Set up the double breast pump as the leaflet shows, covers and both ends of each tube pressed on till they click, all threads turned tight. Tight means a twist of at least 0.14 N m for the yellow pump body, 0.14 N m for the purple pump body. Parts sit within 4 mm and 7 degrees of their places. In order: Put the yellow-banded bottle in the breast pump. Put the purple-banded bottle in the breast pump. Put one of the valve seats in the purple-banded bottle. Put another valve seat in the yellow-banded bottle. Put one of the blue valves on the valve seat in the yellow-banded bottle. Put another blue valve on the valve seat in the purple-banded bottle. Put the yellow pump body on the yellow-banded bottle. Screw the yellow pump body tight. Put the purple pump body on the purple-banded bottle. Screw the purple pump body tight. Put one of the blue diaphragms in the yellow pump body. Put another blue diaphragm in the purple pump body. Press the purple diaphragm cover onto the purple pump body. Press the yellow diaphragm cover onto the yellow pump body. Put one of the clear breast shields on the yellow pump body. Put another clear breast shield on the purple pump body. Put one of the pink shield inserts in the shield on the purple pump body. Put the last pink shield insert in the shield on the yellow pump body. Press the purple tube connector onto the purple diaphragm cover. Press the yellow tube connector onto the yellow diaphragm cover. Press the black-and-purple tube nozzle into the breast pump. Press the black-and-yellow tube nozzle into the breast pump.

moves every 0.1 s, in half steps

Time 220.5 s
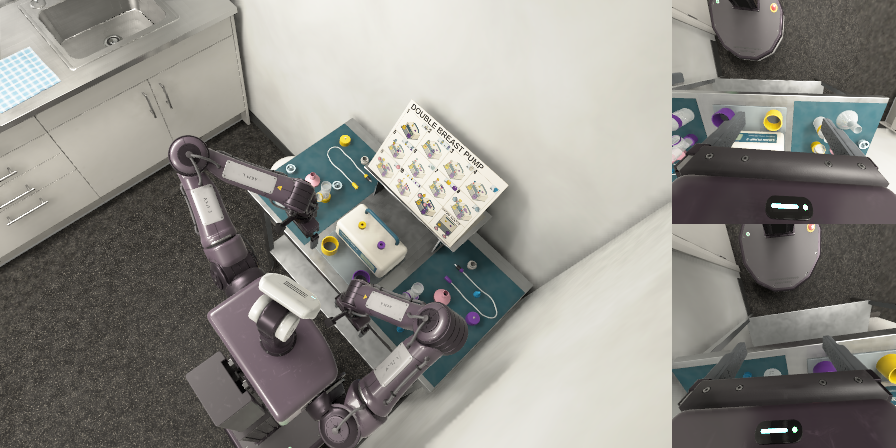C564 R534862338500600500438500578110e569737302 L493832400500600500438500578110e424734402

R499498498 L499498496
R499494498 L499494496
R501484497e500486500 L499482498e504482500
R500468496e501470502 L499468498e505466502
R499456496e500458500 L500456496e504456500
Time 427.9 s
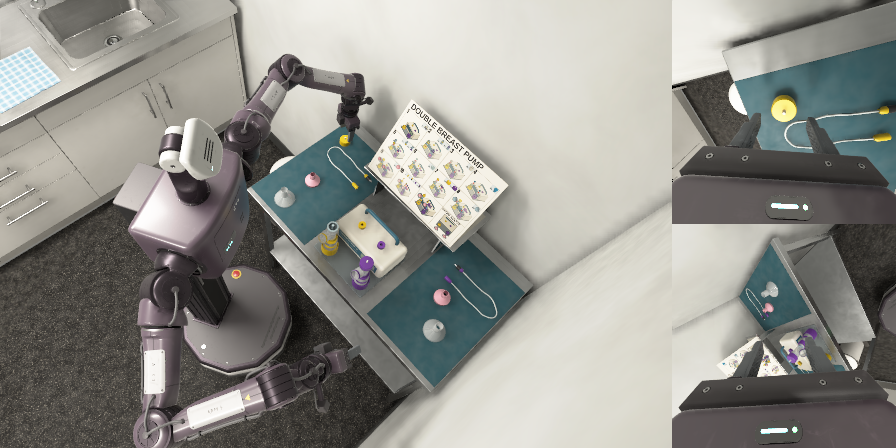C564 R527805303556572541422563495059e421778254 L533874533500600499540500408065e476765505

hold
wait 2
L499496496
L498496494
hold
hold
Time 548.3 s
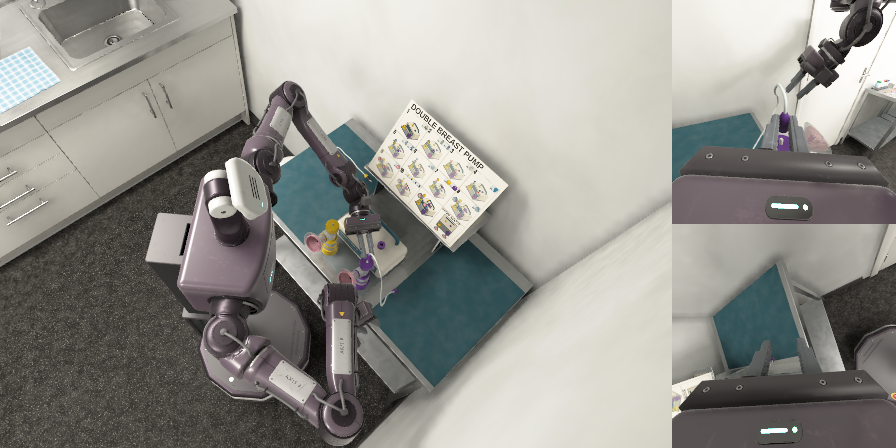C564 R548837326557582497423552462036e517760259 L546827379519514403402500481013e477774485

L497502497500500500500
L497500499
hold
hold
hold
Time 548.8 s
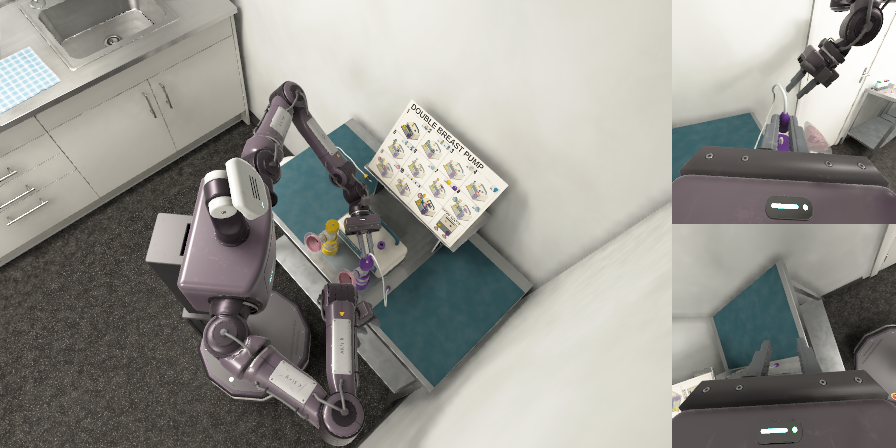C564 R548837326557582497423552462036e517760259 L546827379519514403402500481013e477774485

hold
hold
hold
L497500497
hold
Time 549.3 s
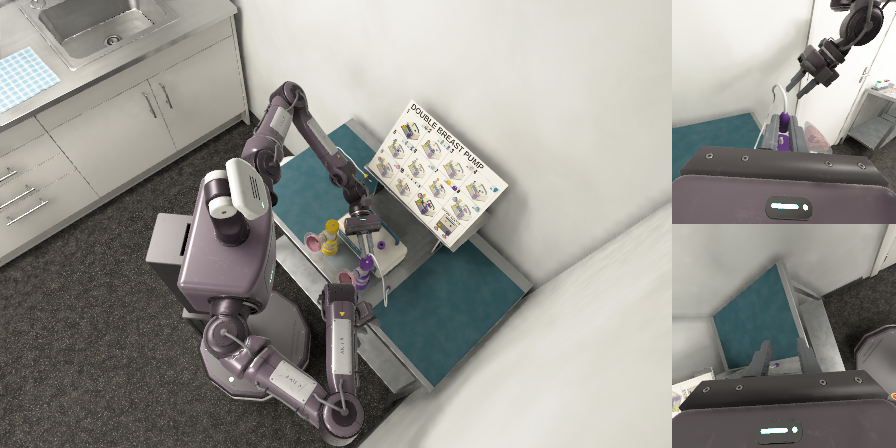C564 R548837326557582497423552462036e517760259 L546827378519514403402500481013e478774485

hold
hold
hold
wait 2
L499506498
L500514496498500501500
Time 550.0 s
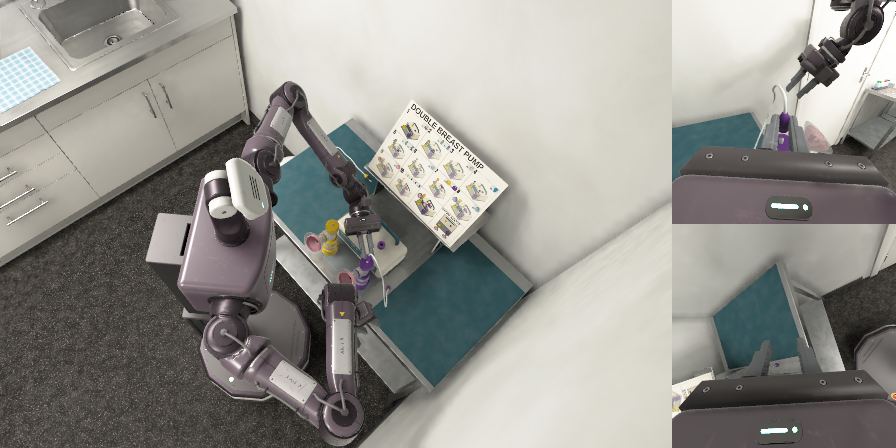C564 R548837326557582497423552462036e517760259 L546828379519514403402500481013e478775485

L500516496
L499514498
L497514497
L495514498
L497516499
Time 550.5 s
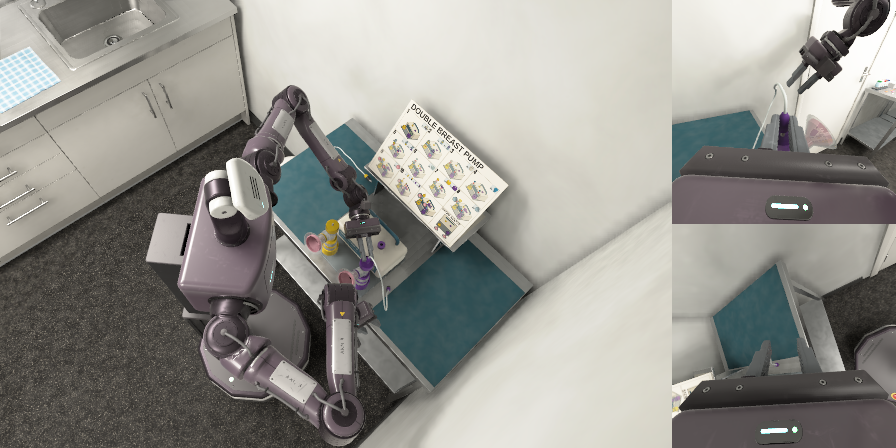C564 R548837326557582497423552462036e517760259 L546832378518513403402500481013e479777484

L497520499502500499500
L497530499507500502500
L496540501512498504500
L497544503513498506500
L497548503514498508500
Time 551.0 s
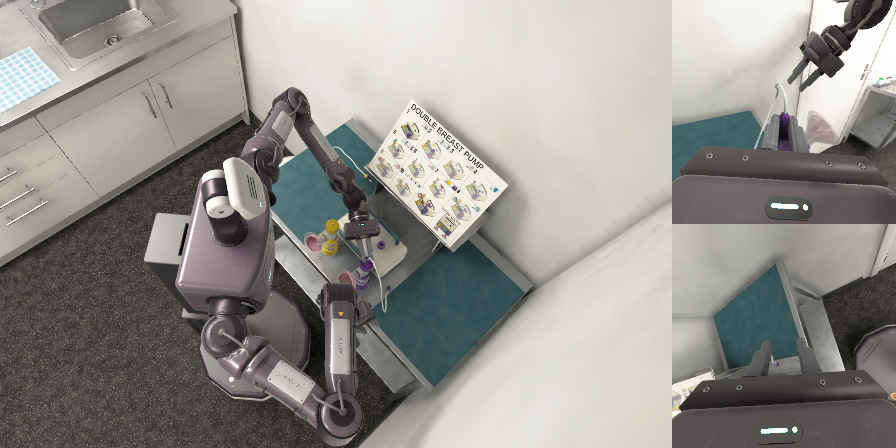C564 R548837326557582497424552462036e517760259 L546834378519513403402502482013e481779483

L499542503514498508500
L497538503
L495526504509498507500
L495514504504498505500
L496506501503500503500
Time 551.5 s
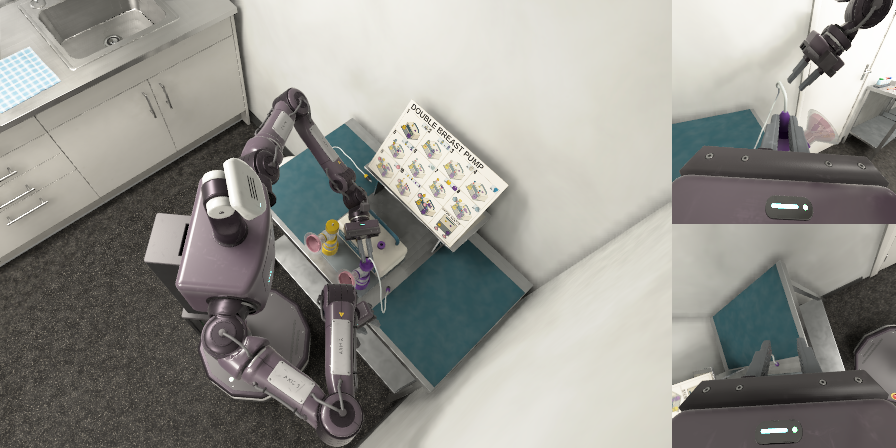C564 R548838326557582497423552462036e517760259 L546835378519513403402501481013e480779483

L496498501501500504500
hold
L496498500
L495498498502500499500
hold
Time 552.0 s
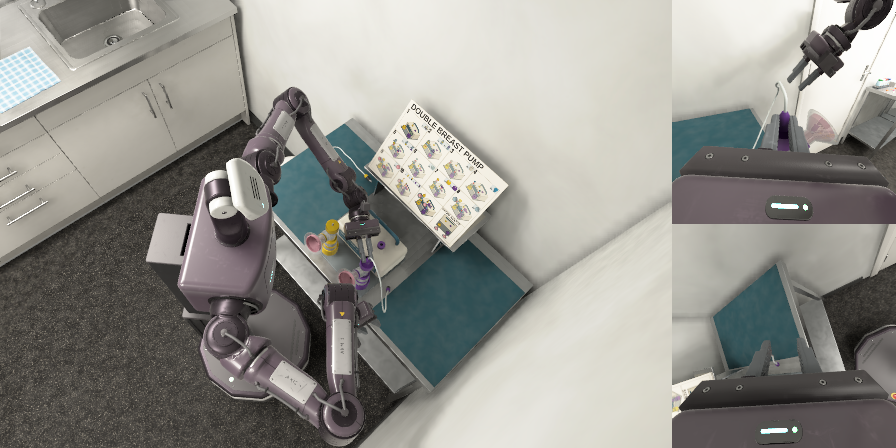C564 R548837326557582497423552462036e517760259 L546835378519514403402500481013e480778484

hold
hold
hold
L497496499
L497494499
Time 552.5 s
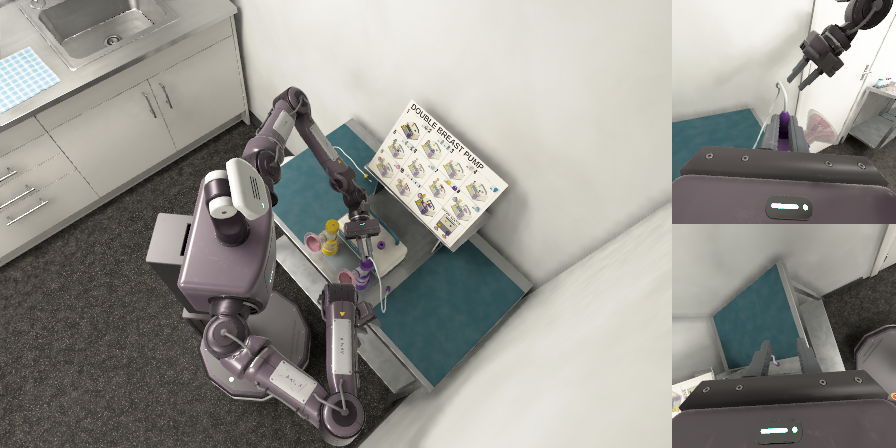C564 R548837326557582497423552462036e517760259 L546834378519514403402500481013e480778484

L497496499500496500500
L497498497500494500500
L497500497
L497502499500500500516
hold
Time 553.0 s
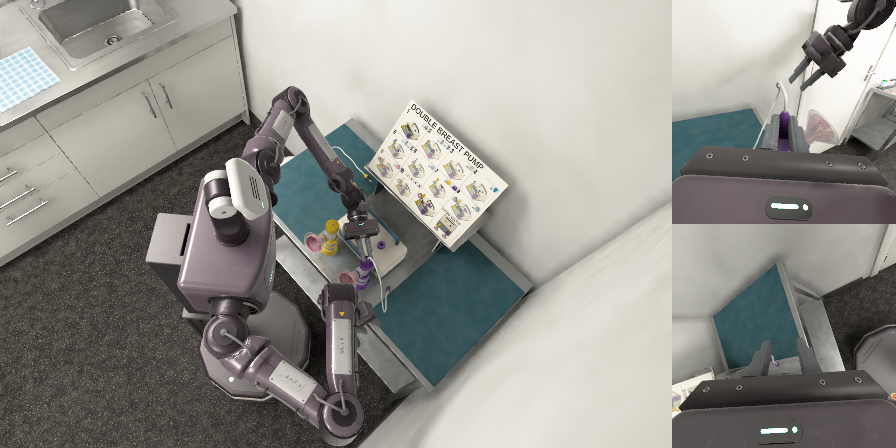C564 R548837326557582497423552462036e517760259 L546835378521514403402500479013e479778484

hold
hold
hold
hold
R499496496 L499498503
